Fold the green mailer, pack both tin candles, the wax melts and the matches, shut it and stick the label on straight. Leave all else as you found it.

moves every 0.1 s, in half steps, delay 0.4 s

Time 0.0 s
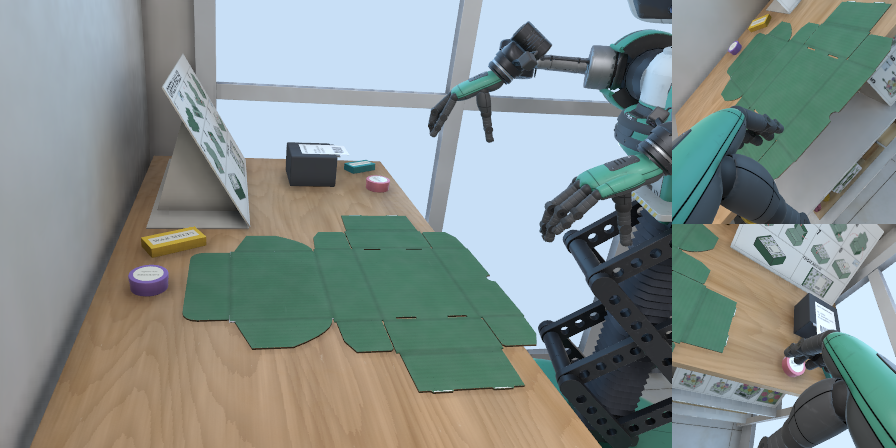C525 R571572533499600499401499513096t515488623i521606624m504606625r487607622l472604602e617541612 L600584436500600500599500488096t515512623i521394624m504394625r487393622l472396602e690586429

hold
B501503501
B502511502
B504522505
B506533508
B508542510
B510551511
B511557513
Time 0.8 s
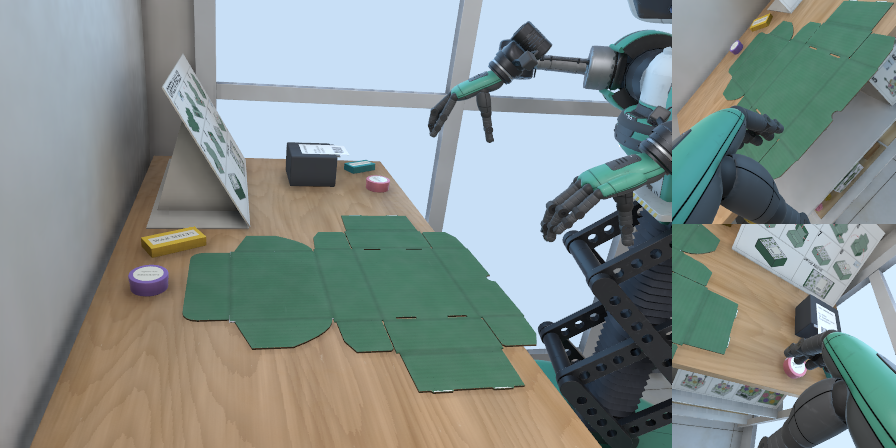C525 R570572531499600499401499512096t515488623i521606624m504606625r487607622l472604602e616541610 L599583434500600499599500488096t515512623i521394624m504394625r487393622l472396602e690586427

B511561515
B511563515
B511563514
B511561514
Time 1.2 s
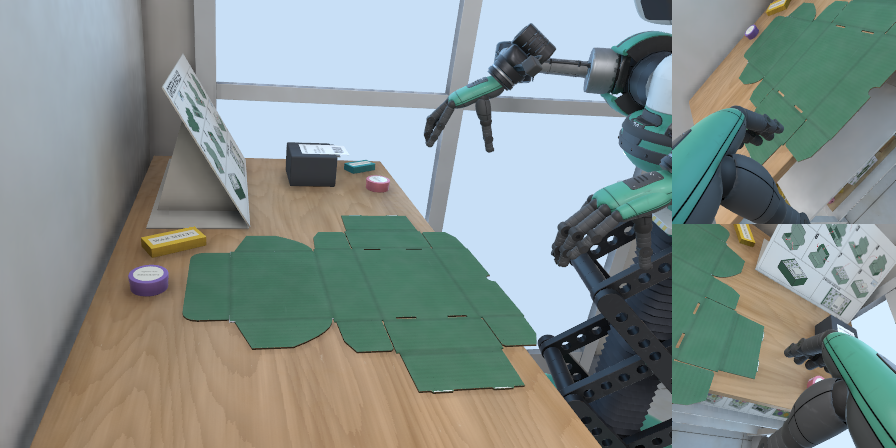C525 R565572509499600499400499509096t515488623i521606624m504606625r487607622l472604602e609541593 L597584414500600500600500491096t515512623i521394624m504394625r487393622l472396602e688586412

B510556513
B510550512
B508542510
B506532508
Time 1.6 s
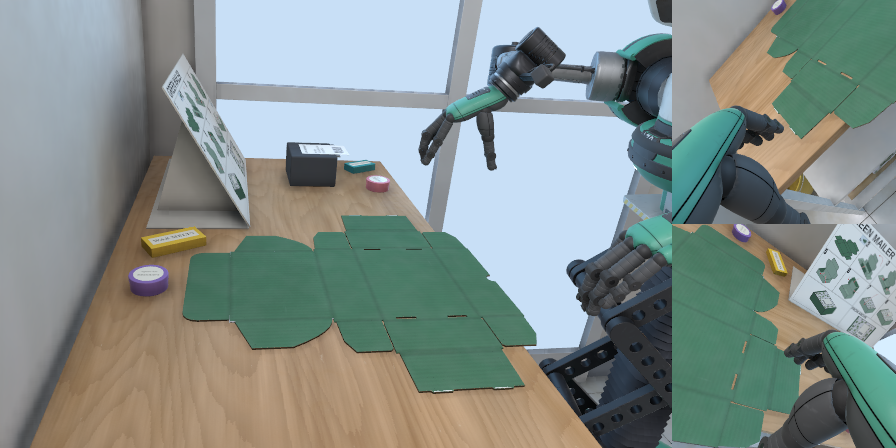C525 R558572479499600500400499505096t515488623i521606624m504606625r487607622l472604602e600541565 L594584384500600500600500495096t515512623i521394624m504394625r487393622l472396602e685586387

B504522505
hold
hold
hold
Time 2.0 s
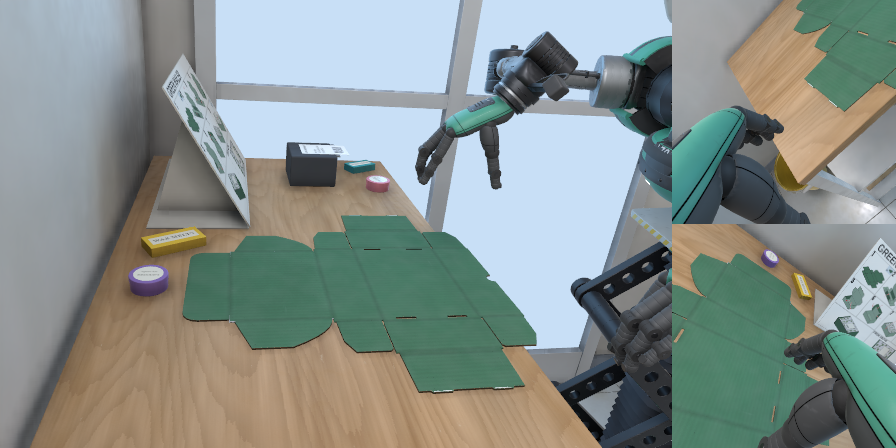C525 R554572457499600500400499502096t515488623i521606624m504606625r487607622l472604602e592541541 L593584364500600500600500498096t515512623i521394624m504394625r487393622l472396602e684586367

hold
L500500498
hold
hold
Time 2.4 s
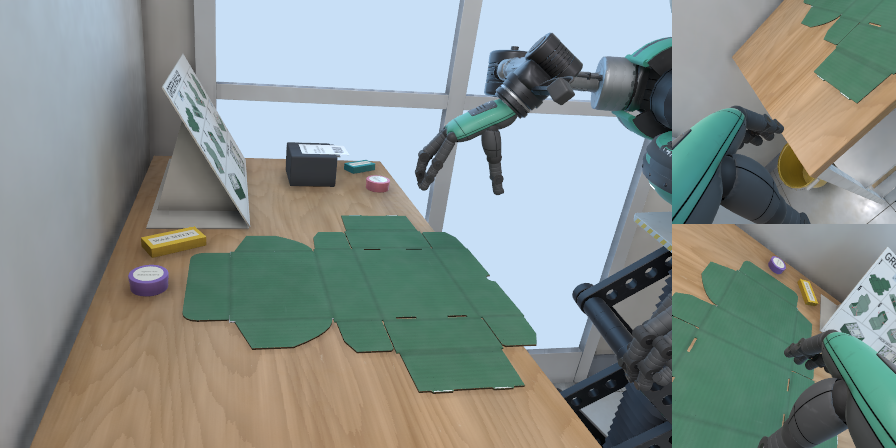C525 R553572451499600500400499501096t515488623i521606624m504606625r487607622l472604602e590541535 L593584358500600500600500499096t515512623i521394624m504394625r487393622l472396602e684586361

hold
hold
hold
Li499500500m500513500r500505501
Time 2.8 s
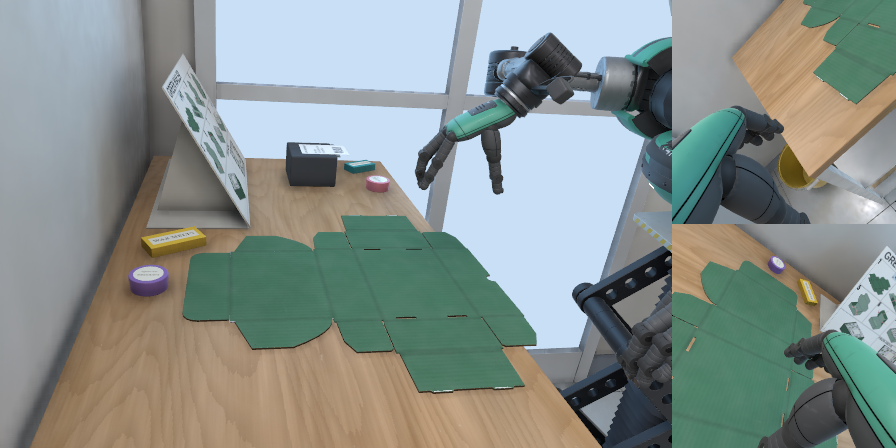C525 R553572451499600499400499501096t515488623i521606624m504606625r487607622l472604602e591541535 L593584358500600500600500499096t515512623i521394624m504394625r487393622l472396602e684586361

Li496500500m500539491r500528499l501515506
Li495500500m501556468r501560478l505546502
Li495500500m502547454r502559452l507563478
Lm502523460r504535447l506547454
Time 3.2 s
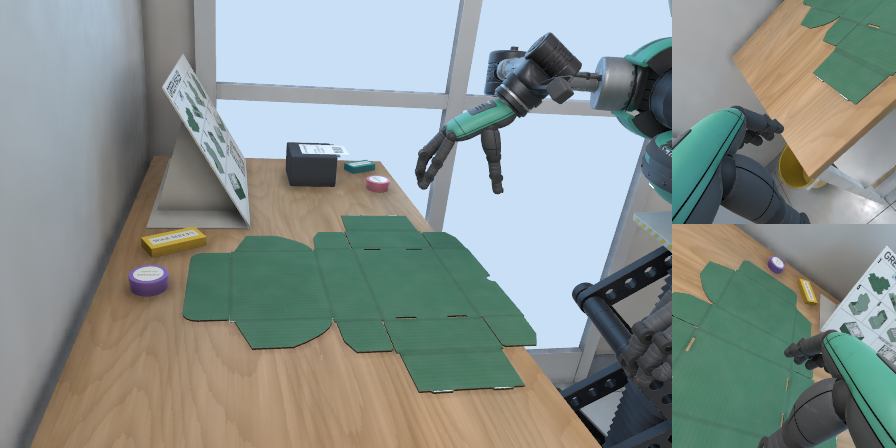C525 R554572451499600499400499501096t515488623i521606624m504606625r487607622l472604602e590541535 L593584358500600500600500499096t515512623i521394624m504394625r487393622l472396602e684586361

Lr502508466l504519457
Lm501501492l500500479
Ll500499493
Lm500500499r500500499l500500498
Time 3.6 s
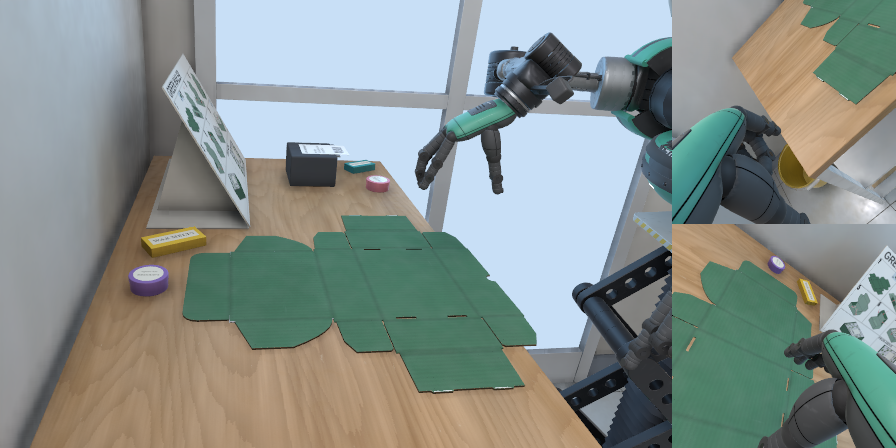C525 R553572451499600499400499501096t515488623i521606624m504606625r487607622l472604602e590541535 L593584358500600500600500499072t515512623i516395624m505454588r490458588l477453595e684586361

Ri499500500m500496500
Ri497500500m500476497r500484501l500495502 Ll501500499
Ri496500500m501449480r500456492l502471507
Ri495500500m502445456r502438465l506442491
Rm502465456r503452448l507441463
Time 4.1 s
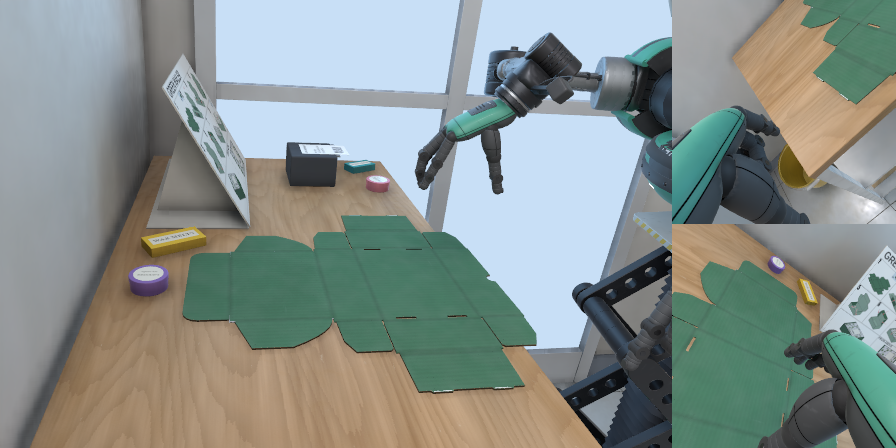C525 R553572451499600499400499501096t515488623i521606624m504606625r487607622l472604602e590541535 L593584358500600500600500499071t515512623i515395624m507456574r490460567l478461561e684586361

Rm501488473r502478457l505467455
Rm501497492l501493466
Rm500499495r500500495l500500489
Rr500500498l501500498
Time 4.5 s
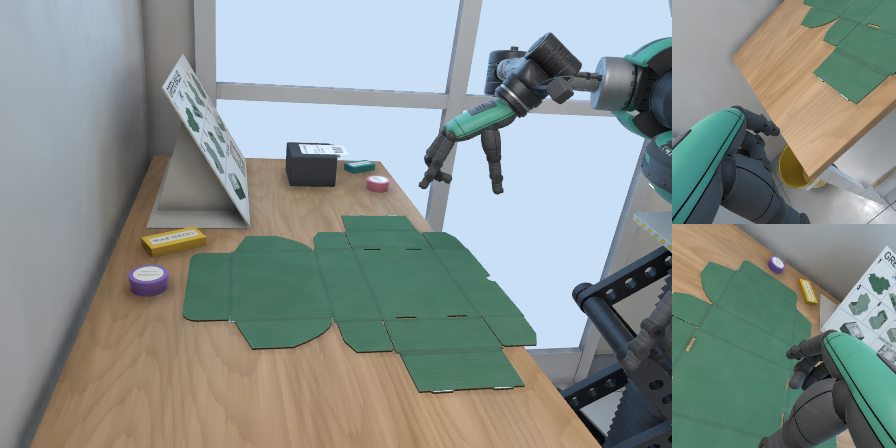C525 R553572451499600499400499501078t515488623i517605624m505556605r488561612l474573608e590541535 L593584358500600500600500499072t515512623i515395624m506456574r490460566l479461560e684586361

Rr500500498l500500498
Rr500500498l500501497
Rr500500498l500500498
hold
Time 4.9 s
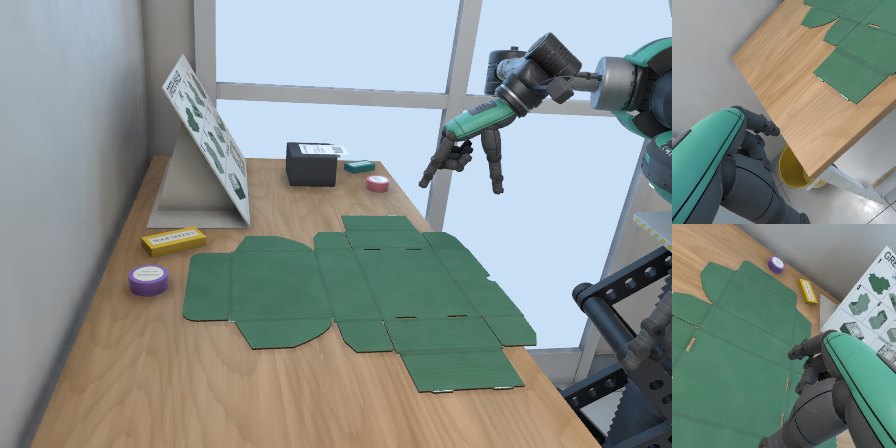C525 R553572451499600499400499501072t515488623i515605624m506543577r490540569l478539562e590541535 L593584358500600500600500499072t515512623i515395624m506456574r490460566l479461560e684586361

Rr500501499
hold
hold
hold
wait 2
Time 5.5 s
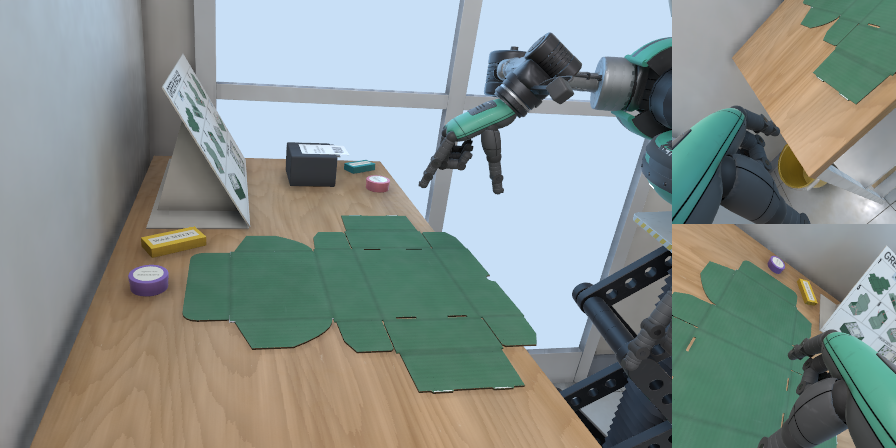C525 R553572451499600499400499501072t515488623i515605624m506544574r490540566l479539560e590541535 L593584358500600500600500499072t515512623i515395624m506456574r490460566l479461560e684586361

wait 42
R502500499499500498500
R505504497495500495500
R510510492492500490500
R517514488487500485500e502506509
R524516483480500479500e503506515
R530518478473502473500e503510515
R537518474469502466500e503518515
R542512471464504459500e504520517
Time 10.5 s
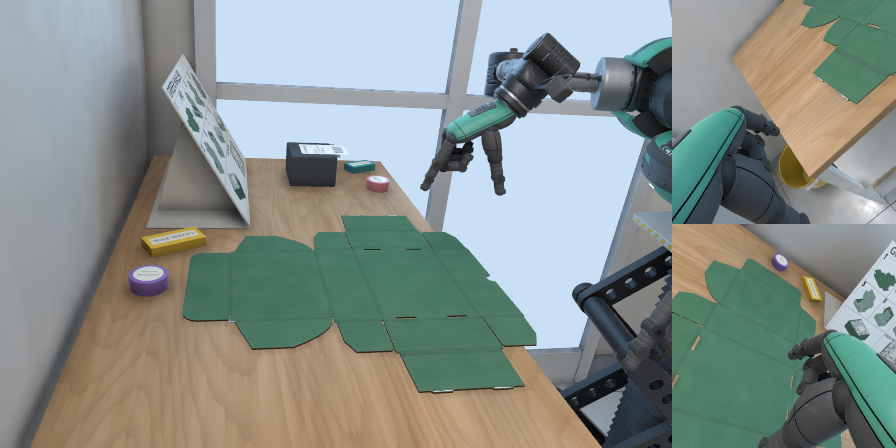C525 R555573450503600497400503501072t515488623i515605624m506544574r490540566l479539560e591542535 L593584358500600500600500499072t515512623i515395624m506456574r490460566l479461560e684586361

R548506468461506454500e507524522
R554496463456510449500e507524522
R554482461451514444500e509526525
R552470463447518436500e512528529
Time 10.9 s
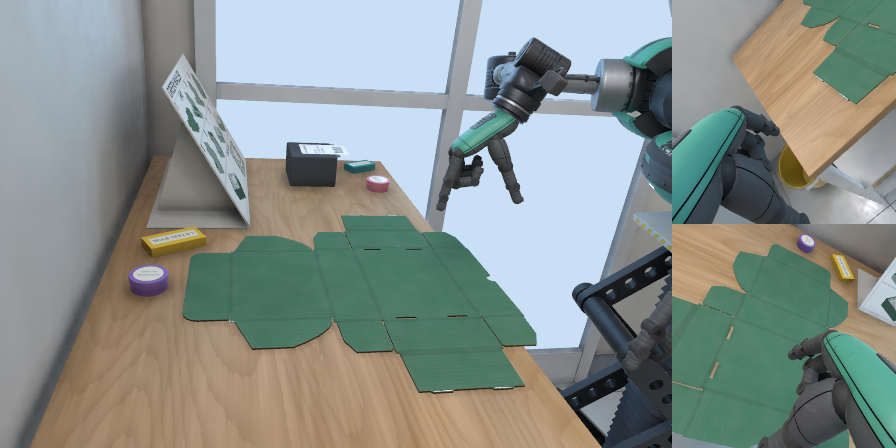C525 R560577446517597483402518500072t515488623i515605624m506544574r490540566l479539560e591544538 L593584358500600500600500499072t515512623i515395624m506456574r490460566l479461560e684586361

R545452465444522430500e514530530
R536434469444526423500e516530530
R521420478443528417500e518534531
R501406488442532413500e519534531
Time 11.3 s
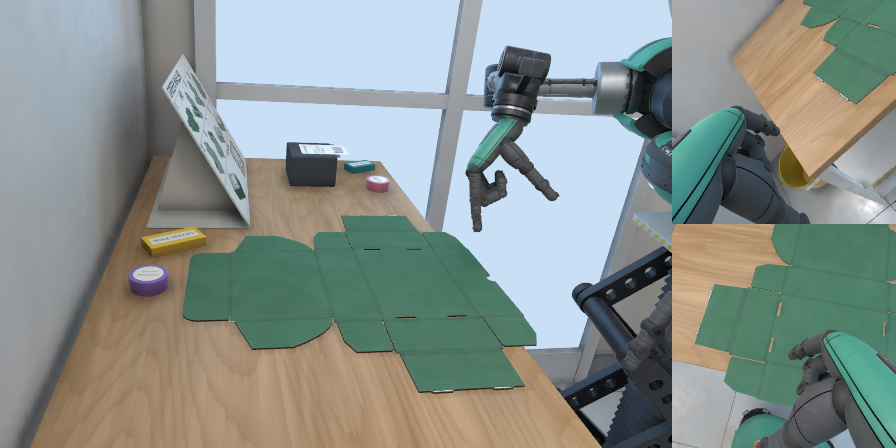C525 R573576437548573452415553494072t515488623i515605624m506544574r490540566l479539560e592549542 L593584358500600500600500499072t515512623i515395624m506456574r490460566l479461560e684586361

R477398501444536407500e523534534
R453396518444538403500e525534535
R428400535443540399500e527534535
R408412553445540393500e529534535
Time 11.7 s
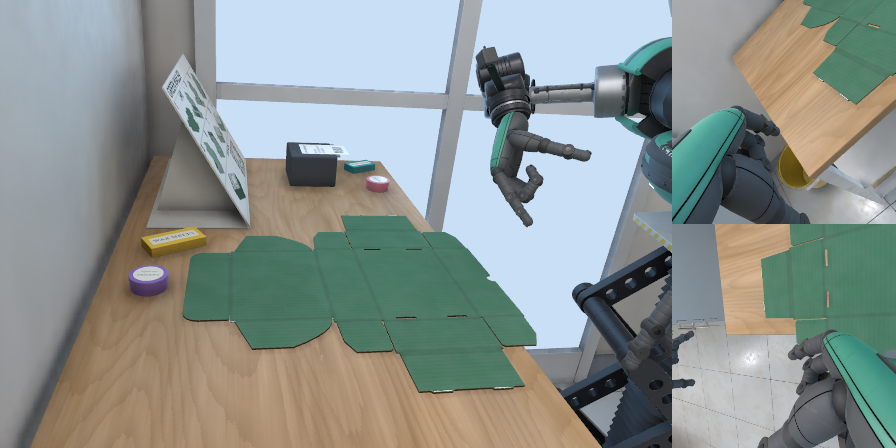C525 R581564430562527426444581482072t515488623i515605624m506544574r490540566l479539560e595555548 L593584358500600500600500499072t515512623i515395624m506456574r490460566l479461560e684586361

R392428569447538391500e531532534
R382450585450536390500e533532534
R377476597450532390500e535532533
R379500605450530390500e536530531
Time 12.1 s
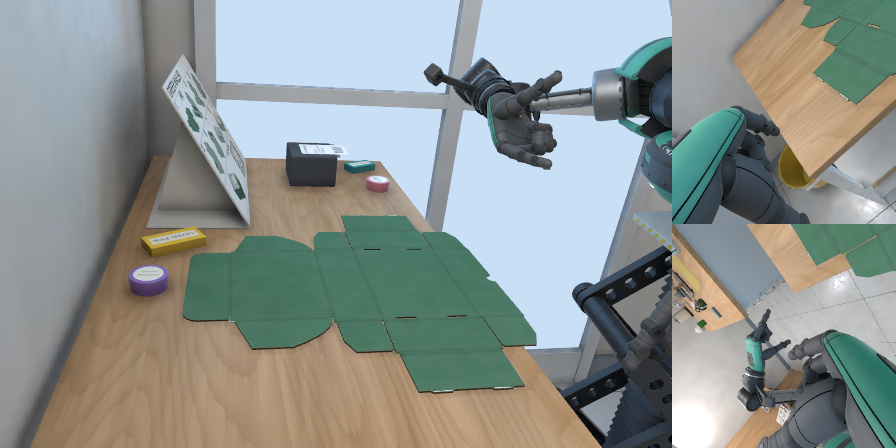C525 R572538432530453417500587451072t515488623i515605624m506544574r490540566l479539560e600561555 L593584358500600500600500499072t515512623i515395624m506456574r490460566l479461560e684586361

R386524609451528392500e538528531
R401546608455524395500e538528529
R417566602456520399500e539526527
R433578595455518403500e537522525
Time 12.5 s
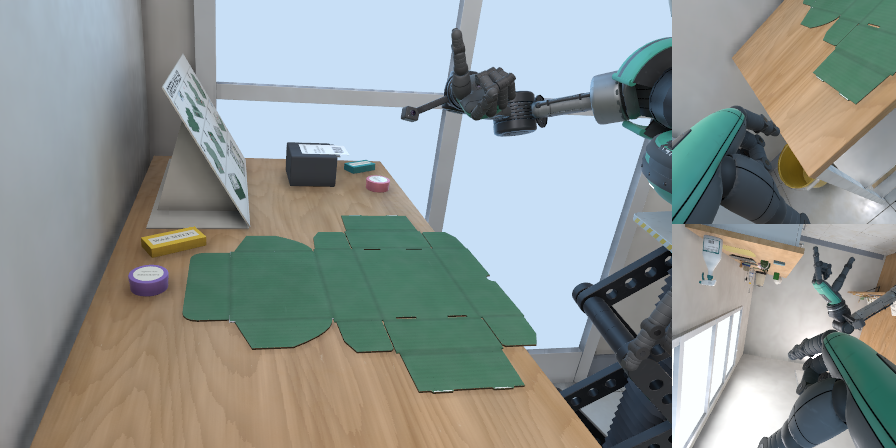C525 R546526449463430440539547421072t515488623i515605624m506544574r490540566l479539560e606567562 L593584358500600500600500499072t515512623i515395624m506456574r490460566l479461560e684586361

R451588587458514406500
R467592579462512409500
R485590566462510415500
R498588555463508420500
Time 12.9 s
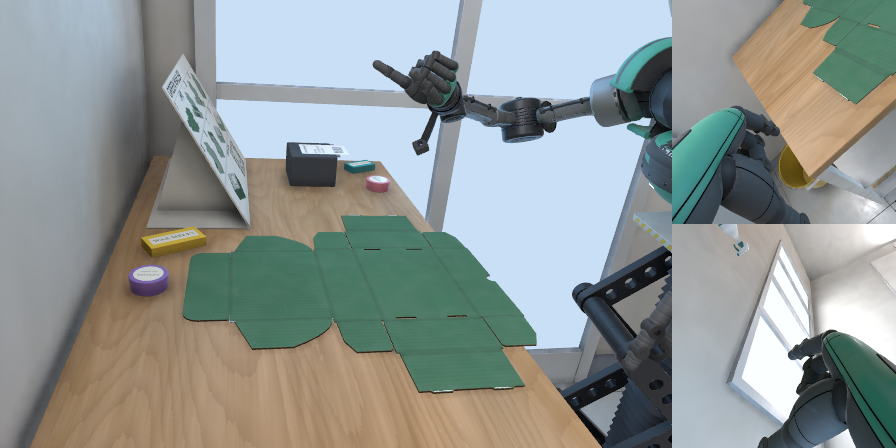C525 R523535471413463468538489408072t515488623i515605624m506544574r490540566l479539560e614571568 L593584358500600500600500499072t515512623i515395624m506456574r490460566l479461560e684586361

R510582545468506427500e531510517
R518574537470504434500e529510515
R524566528473502440500e525508514
R528556523476500445500e522502513
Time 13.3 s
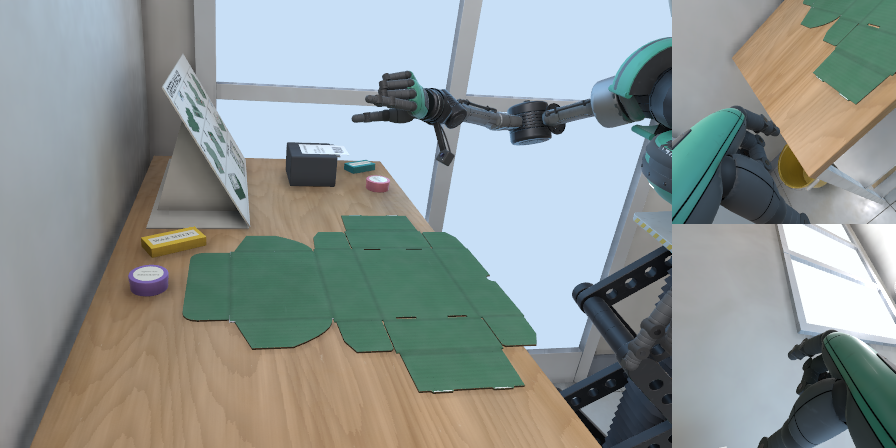C525 R515555488404517479509447416072t515488623i515605624m506544574r490540566l479539560e621574574 L593584358500600500600500499072t515512623i515395624m506456574r490460566l479461560e684586361

R529546517478500452500e520502513
R528538513481500459500e516500510
R524530510483500465500e512500509
R521520507488498473500e511498507
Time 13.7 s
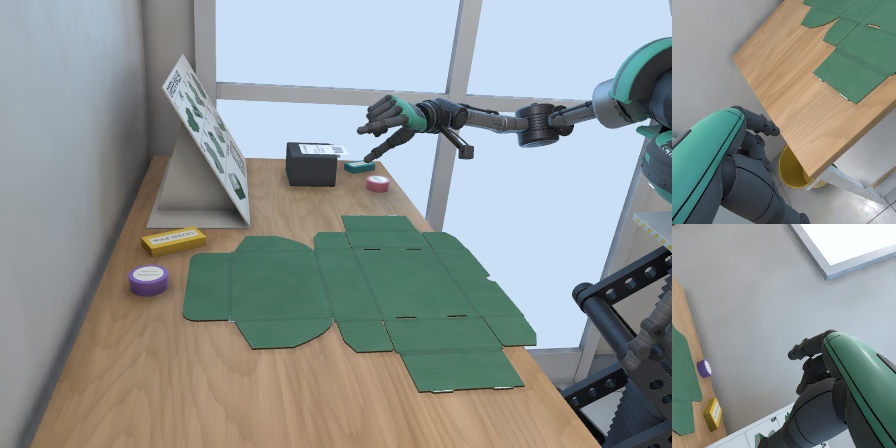C525 R519573495421555473477433429072t515488623i515605624m506544574r490540566l479539560e627575577 L593584358500600500600500499072t515512623i515395624m506456574r490460566l479461560e684586361

R518514504492498480500
R512508503495500487500
R506506501497500493500
hold
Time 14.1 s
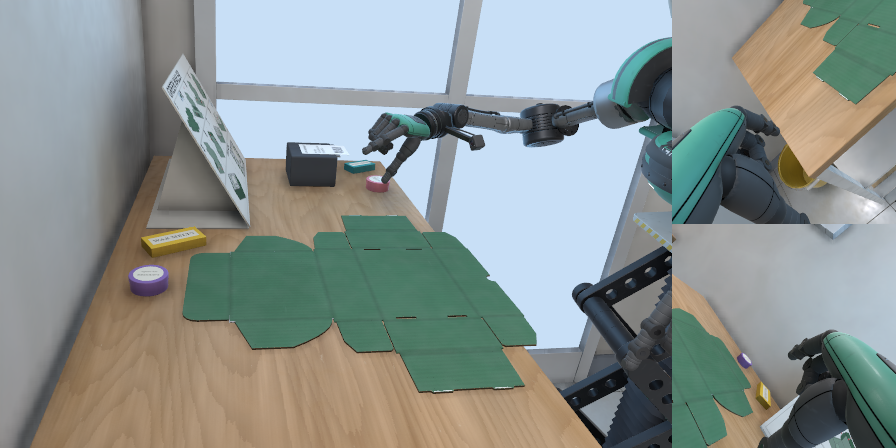C525 R525582498440572464457433439072t515488623i515605624m506544574r490540566l479539560e630575580 L593584358500600500600500499072t515512623i515395624m506456574r490460566l479461560e684586361

hold
hold
hold
hold
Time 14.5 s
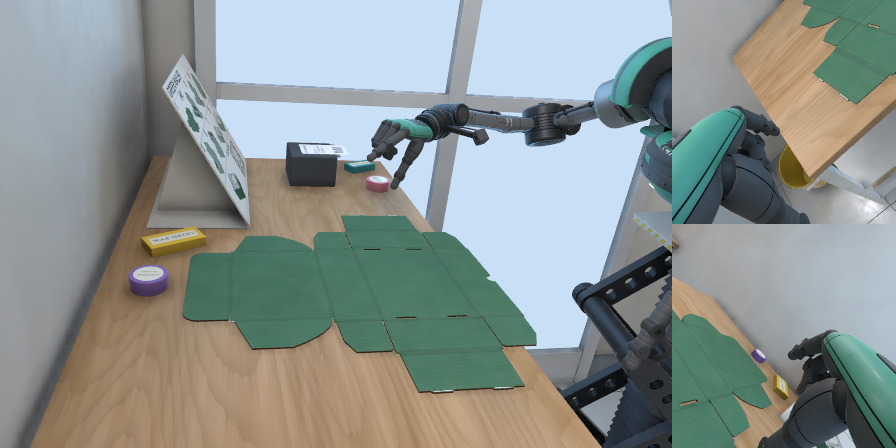C525 R528584498448576460450436441072t515488623i515605624m506544574r490540566l479539560e632575580 L593584358500600500600500499072t515512623i515395624m506456574r490460566l479461560e684586361

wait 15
R487510495507496496500t500502501i500492502 L475508529500516500500
R474518490514492493500t500507502i500487502 L451516561500530500500
R464524486517488490500t500512501i500484497 L435522577500540500500
R464524486517488490500t500513501i500488494 L435522577500540500500
R466522488517488490500i500489487 L437520578500540500500
R468522488519488490500i500492487 L437520578501540502500
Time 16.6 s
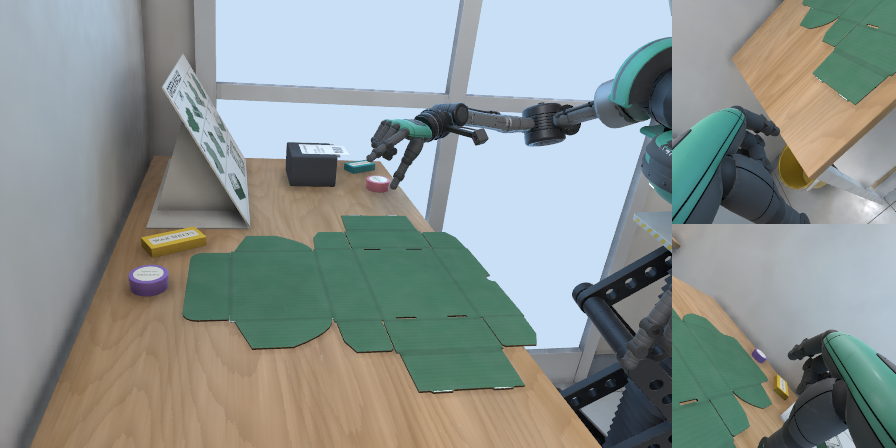C525 R528584499448576461451436441072t515488623i515605624m506544574r490540566l479539560e631575580 L593584359500600500600500498072t515512623i515395624m506456574r490460566l479461560e683586361

R468522488519490490500t500502497i500496493 L437520578501540502500
R468522486518490492500t500506491i501498494 L437520578501540502500
R470522487516490491500t501511484 L440518574501538502500
R472520489514490491500t501511492i500497499r500500499l500500499 L443518569501536502500
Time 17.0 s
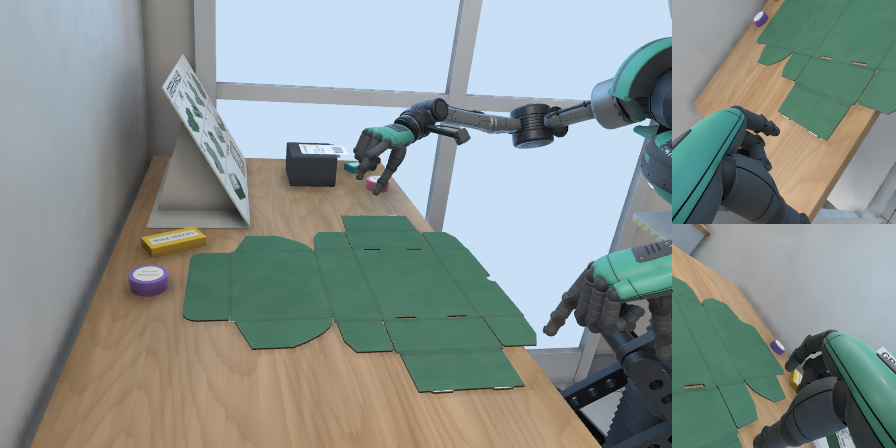C525 R520590496458585467452449429046t515503626i515584619m506544574r490540566l479539560e621575573 L579589376501600499595499469072t515512623i515395624m506456574r490460566l479461560e673580353

R472518489514490491500t500510501i501491497m500500497r500500497l500501498 L446516563501532502500
R474518490514492493500t499498500i500500499m501500500r500499500l501500500 L449516562501530502500
R472518489514492493500t499499495i500501499m500500501r500500501l500500501 L446516563501532502500
R470520489516490491500t500498491i499505501 L443518571501536502500
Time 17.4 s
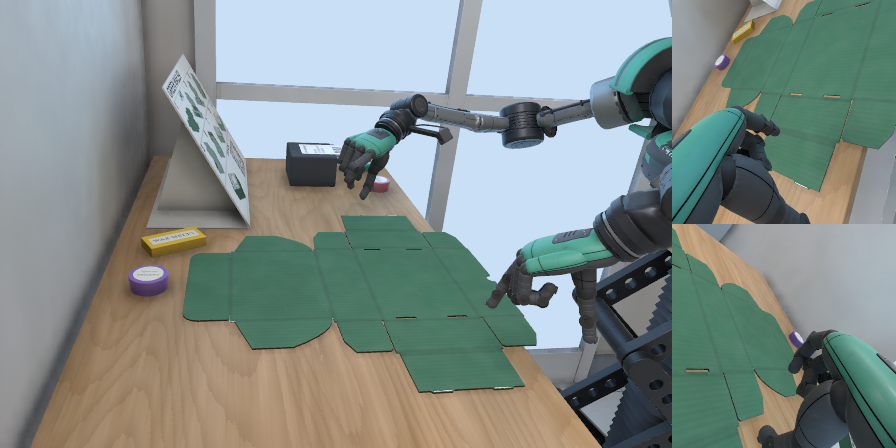C525 R514595493466591475455461420036t516510617i516579608m506544574r490540566l479539560e612573565 L566593391501600499583499444072t515512623i515395624m506456574r490460566l479461560e659569346

R468522486516490491500 L439518576502538500500
R468524486516490491500 L436520580500540500500
R470524489516490491500t500500499 L437520578500540502500
R476526490514492493500l501500500 L442522573500536502500
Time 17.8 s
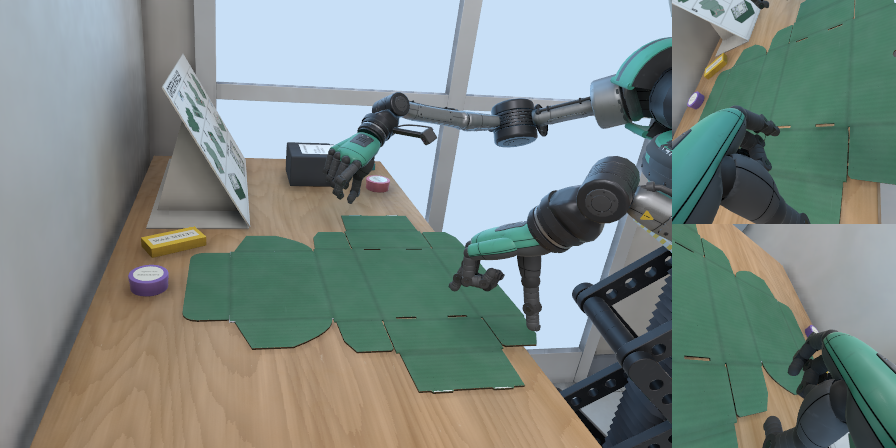C525 R509600492473595482458472414030t516515613i516576607m507544574r490540566l479539559e605570556 L556597403501600499569499427072t515512623i515395624m506456574r490460566l479461560e643569349

R481530492511494496500 L451528562501532502500
R491538496507496497500 L468544542501520502500
R496536499 L483552521500510502500
R500522500 L494538507
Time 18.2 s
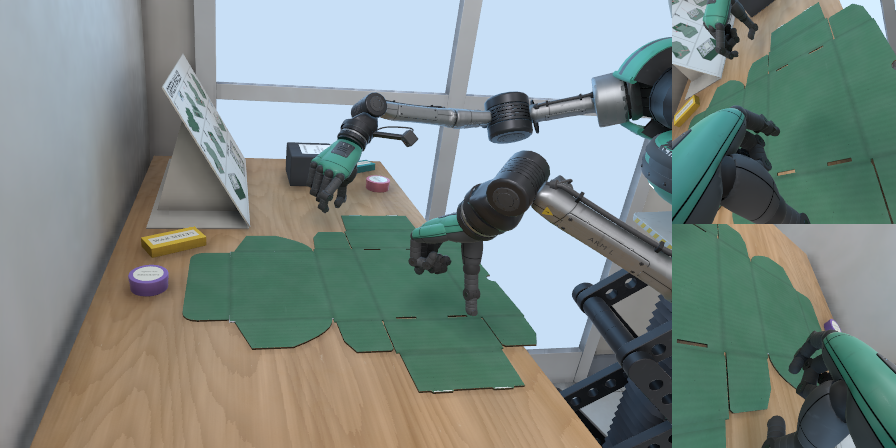C525 R502605489481598492463485408031t516515607i516578607m506544575r490540566l478539560e596564543 L543601419501600500546499411072t515512623i515395624m506456574r490460566l479461560e623577363

R500506500
hold
hold
hold
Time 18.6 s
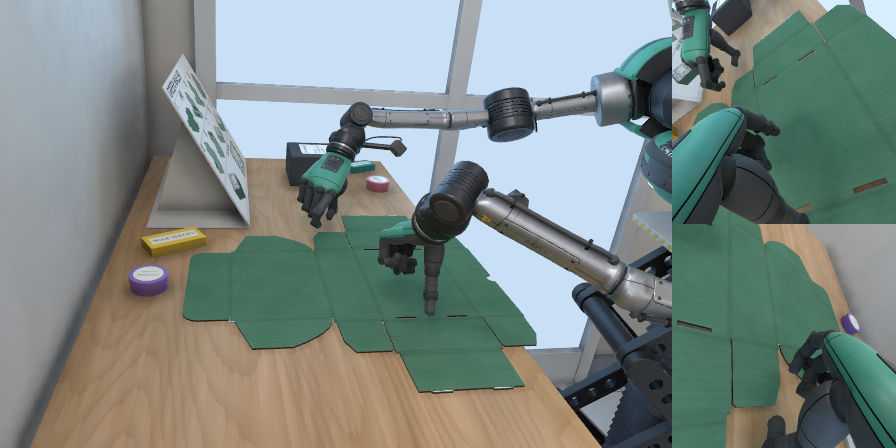C525 R500612488484599496466491406030t516515607i516578607m506544575r490540566l479539560e594561533 L536610428501600500531499405072t515512623i515395624m506456574r490460566l479461560e615579374

hold
hold
hold
hold
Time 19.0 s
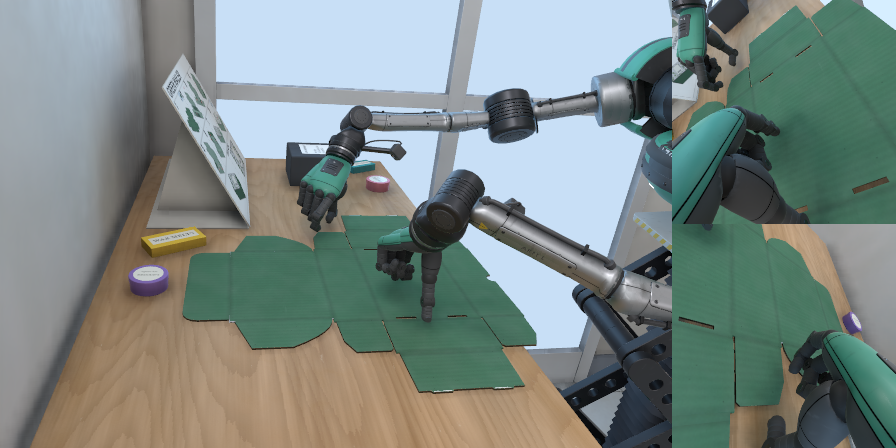C525 R500613488484599496466491406030t516515607i516578607m506544575r490540566l479539560e594562533 L535611428500600499531499405072t515512623i515395624m506456574r490460566l479461560e615580374

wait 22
Re502510490
hold
Re503514486
hold
hold
hold
hold
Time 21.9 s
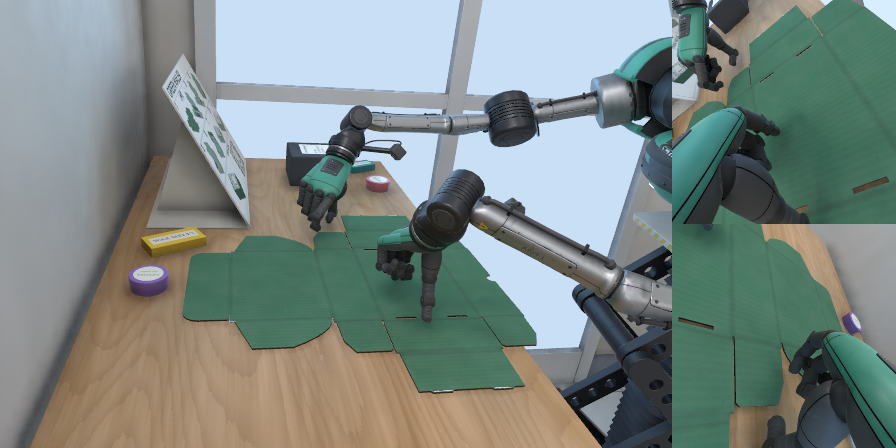C525 R500613488484599496466490406030t516515607i516578607m506544575r490540566l479539560e594563532 L535611428500600499531499405072t515512623i515395624m506456574r490460566l479461560e615580374

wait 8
L500502500
L500516498
L499532496
R500500498 L499534498
L499526498
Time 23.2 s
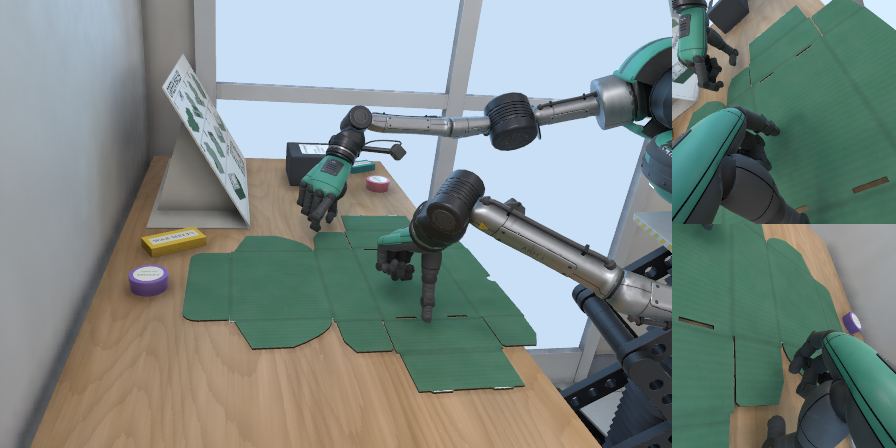C525 R500613488484599496466491407030t516515607i516578607m506544575r490540566l479539560e594564531 L535611428500600499531499405072t515512623i515395624m506456574r490460566l479461560e615580374

L500530498
L499532496
L499534496t500498501
Lt500497501i501500500
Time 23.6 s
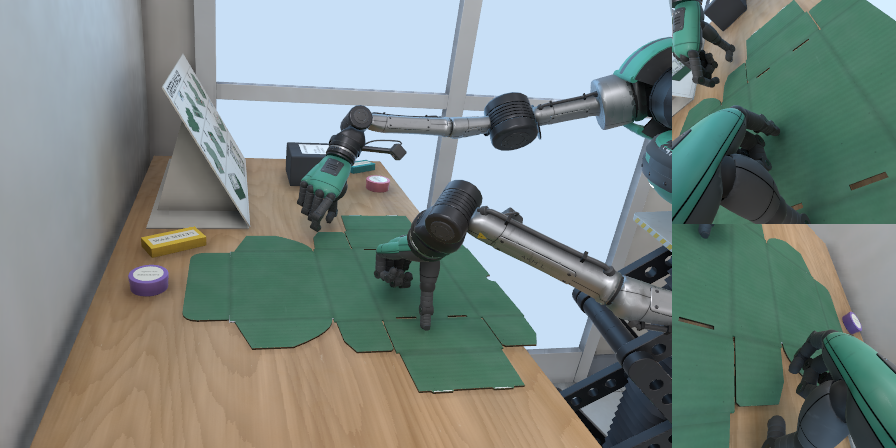C525 R500613488484599496466491407030t516515607i516578607m506544575r490540566l479539560e594564531 L535615428500600500531500405073t516514623i515395624m506456574r490460566l479461560e615581374

hold
Lt499496501
hold
L500538498
Lt499495502
hold
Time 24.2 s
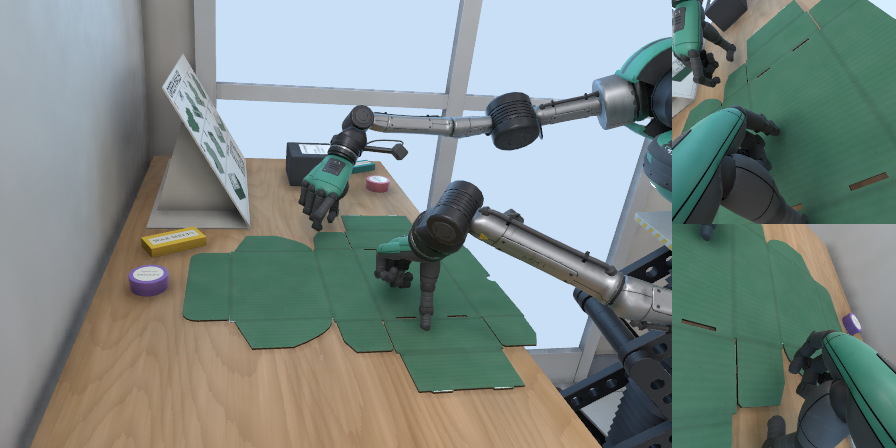C525 R501613488483599496466490407030t516515607i516578607m506544575r490540566l479539560e594564531 L535615428499600500531500405073t516514622i515394624m506456574r490460566l479461560e615581374

R494506499 Lt499494502i500501500
R494510499 Lt499494502i501502500
R495516497 Lt499493502i501503501
R495518495 Li501504501
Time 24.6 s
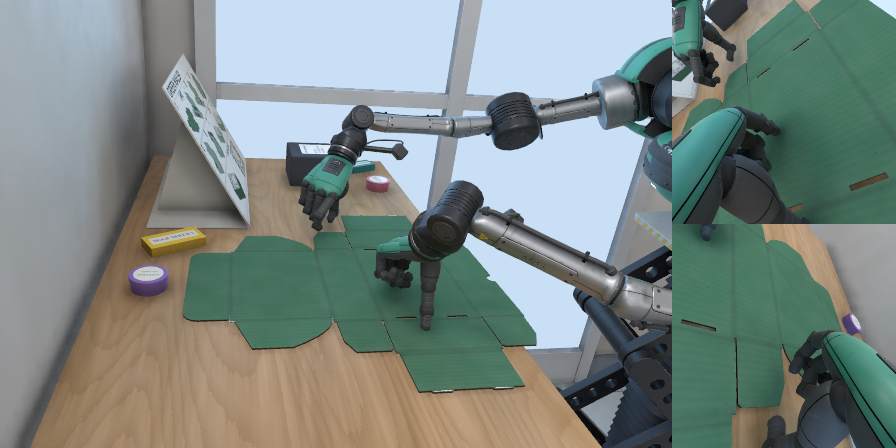C525 R501613488483599496466490407030t516515607i516578607m506544575r490540566l479539560e594564531 L535615428499600500531500405074t515515622i515395624m506456574r490460566l479461560e615581374

R495518495 Li501506502
R495518495 Lt499492502i501508502
R495518495 Lt499491503i501510503
R495518495 Li501512504
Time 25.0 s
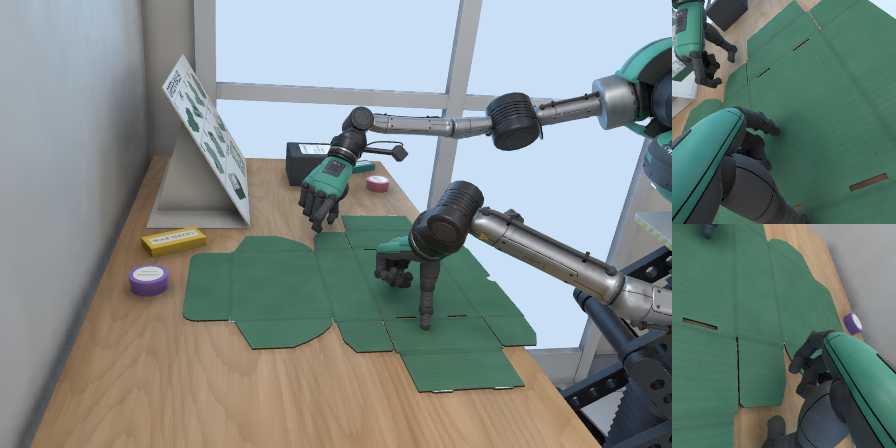C525 R501614488483599496466491406030t516515607i516578607m506544575r490540566l479539560e594564530 L535615428499600500531500405074t515514622i515395623m506456574r490460566l479461560e615581374

R496514493 Lt499490503i501513504
R496512491 Lt499489503i501513503
R494504501 L499540496i501513503
Rt501500500 Lt499488504
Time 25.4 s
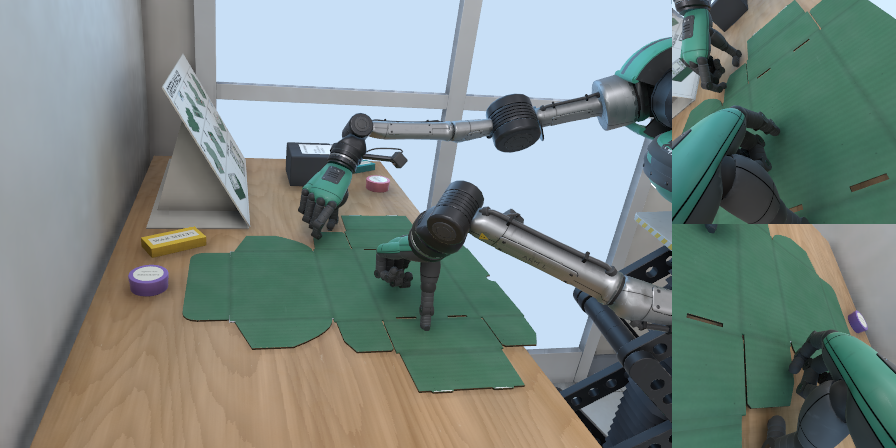C525 R501617487483599496466490407030t516515607i516578607m506544575r490540566l479539560e594565529 L535615428499600500531501405074t515515622i515395623m506456574r490460566l479461560e615581374

hold
Lt499487504
Lt499486504
hold
